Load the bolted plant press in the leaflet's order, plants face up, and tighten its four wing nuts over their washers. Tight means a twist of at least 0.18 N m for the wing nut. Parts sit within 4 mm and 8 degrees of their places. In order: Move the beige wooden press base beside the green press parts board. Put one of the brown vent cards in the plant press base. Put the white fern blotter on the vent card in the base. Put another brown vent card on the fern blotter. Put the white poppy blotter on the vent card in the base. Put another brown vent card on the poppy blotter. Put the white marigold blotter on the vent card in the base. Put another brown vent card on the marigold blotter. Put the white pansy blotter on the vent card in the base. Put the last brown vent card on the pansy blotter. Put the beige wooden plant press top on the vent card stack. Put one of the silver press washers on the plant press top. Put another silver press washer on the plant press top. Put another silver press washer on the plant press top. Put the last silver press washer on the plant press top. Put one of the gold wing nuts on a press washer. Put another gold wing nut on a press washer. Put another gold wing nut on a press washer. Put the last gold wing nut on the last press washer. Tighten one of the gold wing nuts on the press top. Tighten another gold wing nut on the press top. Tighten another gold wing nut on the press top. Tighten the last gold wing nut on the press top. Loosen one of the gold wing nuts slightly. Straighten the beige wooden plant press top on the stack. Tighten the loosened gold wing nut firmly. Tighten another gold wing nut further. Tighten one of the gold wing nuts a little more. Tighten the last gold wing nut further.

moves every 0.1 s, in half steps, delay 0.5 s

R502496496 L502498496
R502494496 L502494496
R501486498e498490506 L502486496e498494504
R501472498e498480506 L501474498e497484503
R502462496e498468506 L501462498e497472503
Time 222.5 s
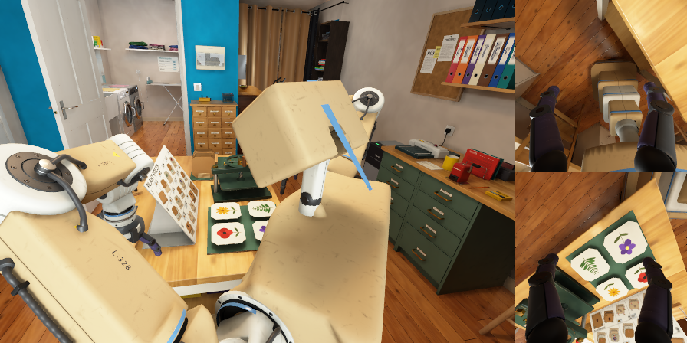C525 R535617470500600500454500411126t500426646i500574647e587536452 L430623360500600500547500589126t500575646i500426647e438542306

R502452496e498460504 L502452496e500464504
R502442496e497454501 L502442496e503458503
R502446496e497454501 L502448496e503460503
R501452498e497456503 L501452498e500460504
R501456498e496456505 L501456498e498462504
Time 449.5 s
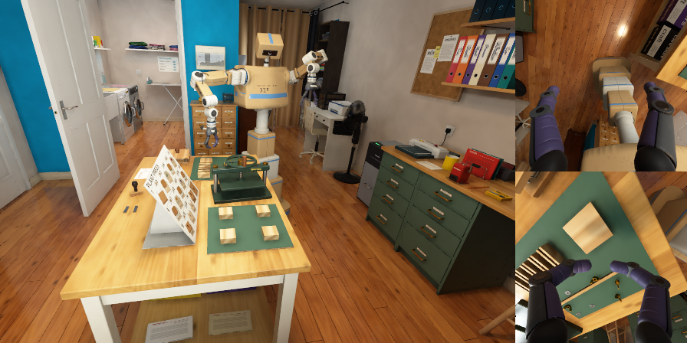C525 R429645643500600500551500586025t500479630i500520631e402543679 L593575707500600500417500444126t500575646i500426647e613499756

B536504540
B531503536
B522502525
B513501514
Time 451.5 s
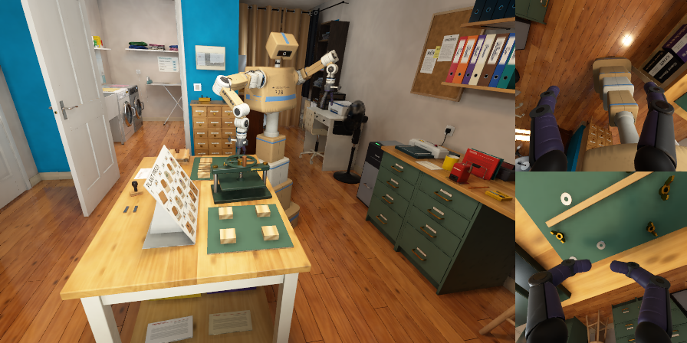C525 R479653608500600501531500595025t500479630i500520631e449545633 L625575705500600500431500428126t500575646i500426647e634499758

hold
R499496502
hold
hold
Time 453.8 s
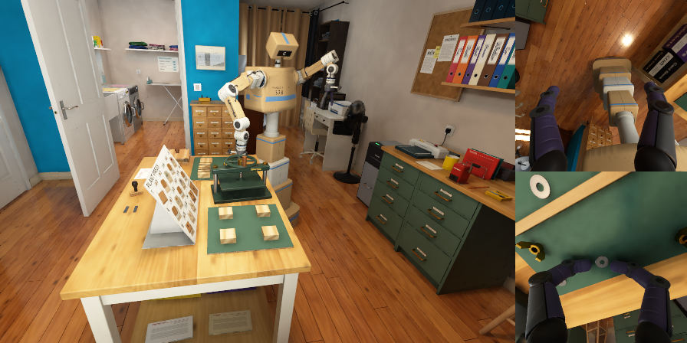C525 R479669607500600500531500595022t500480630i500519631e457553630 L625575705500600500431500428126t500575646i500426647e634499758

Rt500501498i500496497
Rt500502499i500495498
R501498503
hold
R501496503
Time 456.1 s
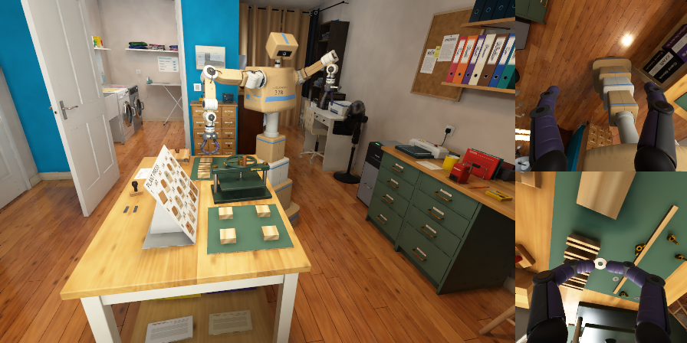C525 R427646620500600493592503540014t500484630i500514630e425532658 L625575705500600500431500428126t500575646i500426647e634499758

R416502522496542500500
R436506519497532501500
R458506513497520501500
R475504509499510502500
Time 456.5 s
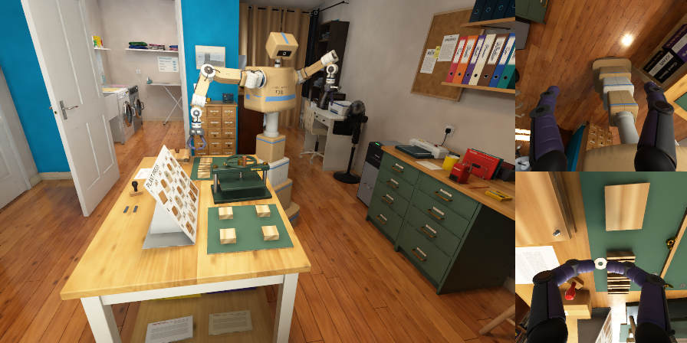C525 R406642625499600491600501500014t500484630i500514630e421531667 L625575705500600500431500428126t500575646i500426647e634499758

R489500506499504502500
hold
R501496503500500500500
hold
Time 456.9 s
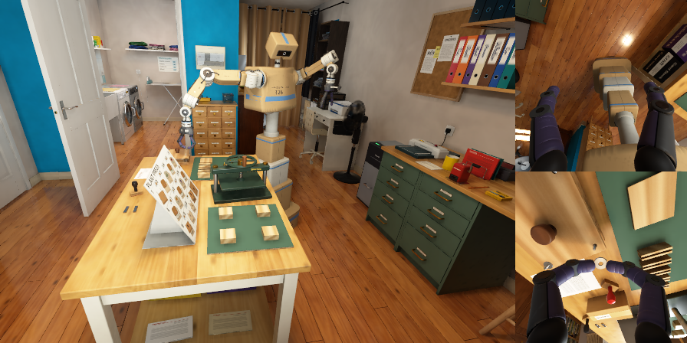C525 R389644629497599490596500471014t500484630i500514630e419537670 L625575705500600500431500428126t500575646i500426647e634499758

hold
hold
R502508505
R505520509
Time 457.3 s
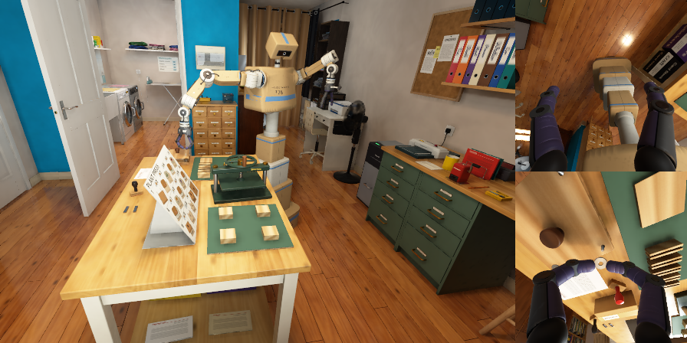C525 R387644630496599490595500469014t500484630i500514630e419537670 L625575705500600500431500428126t500575646i500426647e634499758

R505528509
R503528508
R502520505e502528501
R500508504e500524506
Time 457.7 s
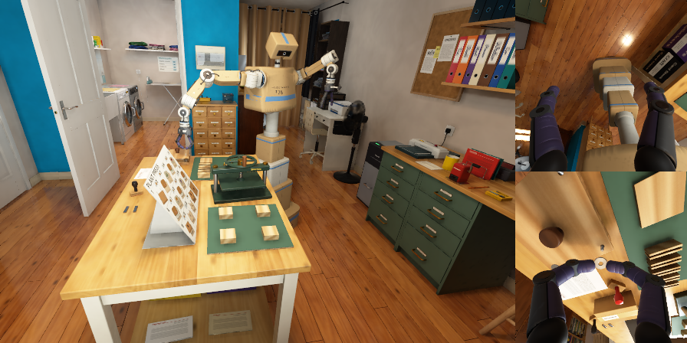C525 R387645630497599490595500470014t500484630i500514630e420538670 L625575705500600500431500428126t500575646i500426647e634499758

R500502504e499516502
Re502506496
R501496503
hold
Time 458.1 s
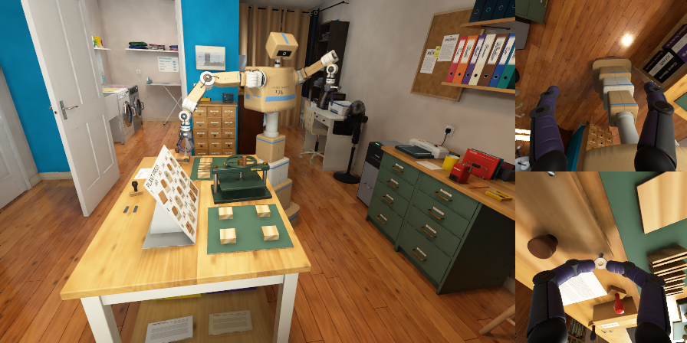C525 R388650631497599490595500470014t500484630i500514630e420542669 L625575705500600500431500428126t500575646i500426647e634499758

hold
hold
hold
R502498501
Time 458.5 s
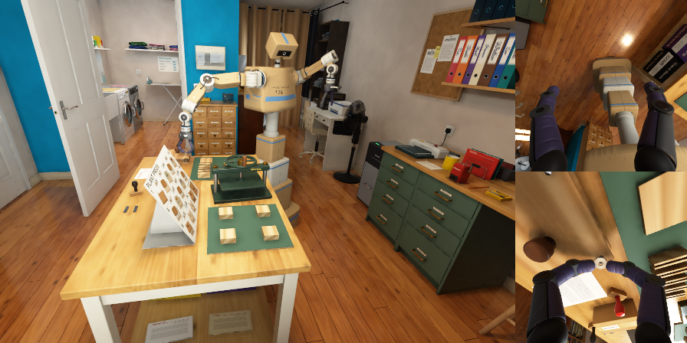C525 R388652631497599490595500470014t500484630i500514630e420545670 L625575705500600500431500428126t500575646i500426647e634499758

R502500501
R500502500e503516499
R499508502e503524499
R501512503t500503499i500496499e503526497
R503512503t500501500i500499500e503522497
R503508503t500499500i500501500
R503504503t500496500i500503500
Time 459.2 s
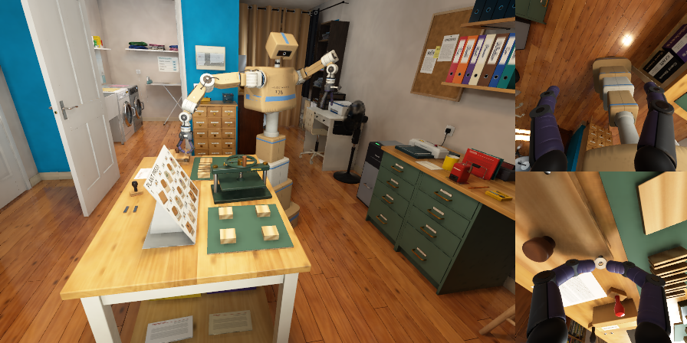C525 R388652631497599490595500470014t500484630i500514630e420545670 L625575705500600500431500428126t500575646i500426647e634499758

R501498503t500495500i500505500
R499488502i500505500
R502478501
R519464497501496498500e495480511
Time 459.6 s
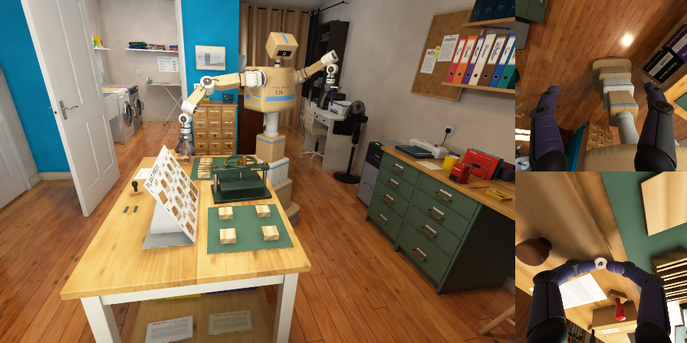C525 R388654630497599490595500470014t500484630i500515631e420549671 L625575705500600500431500428126t500575646i500426647e634499758

R540454486501488498500e493472512
R572462471503476499500
R597480460504466500500
R610496452504460500500
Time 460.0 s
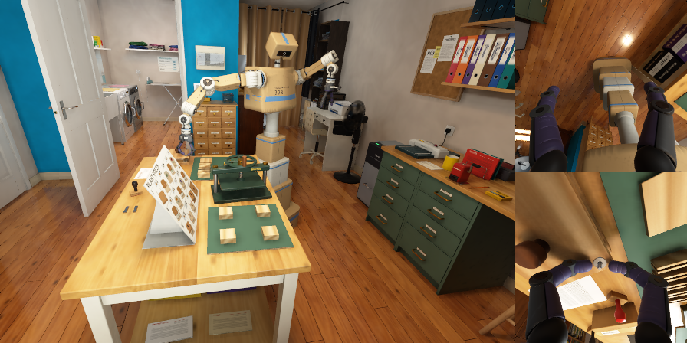C525 R388655630496599490595500470023t500479630i500519631e420549671 L625575705500600500431500428126t500575646i500426647e634499758

R616506450504460500500
R615510452504462500500
R614510454504464500500
R614512454504464500500
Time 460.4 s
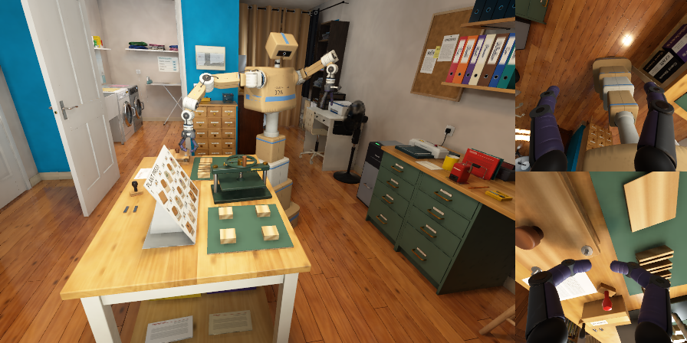C525 R396648627498600490598500478025t500479630i500520631e419544673 L625575705500600500431500428126t500575646i500426647e634499758

R615514452504466500500e558500411 L500498504
R616514450504468500500e571494406
R617518453504470500500
R618522453503474499500
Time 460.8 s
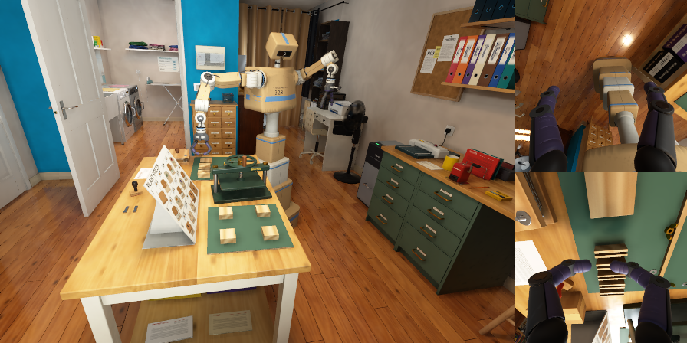C525 R422649615499600494600501509025t500479630i500520631e424542660 L625575705500600500431500428126t500575646i500426647e634499758

R617522451503476499500
R610522454502480501500
R609522456500482500500
R591520464500486500500
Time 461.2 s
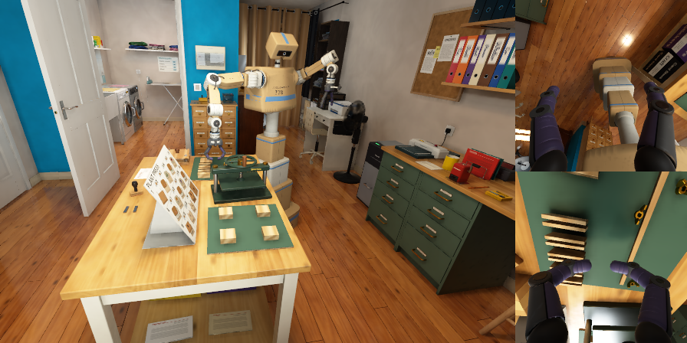C525 R445653605500600497595501532025t500479630i500520631e438542642 L625575705500600500431500428126t500575646i500426647e634499758

R573516469500488500500
R551510480
R532506490500496500500
R515502495
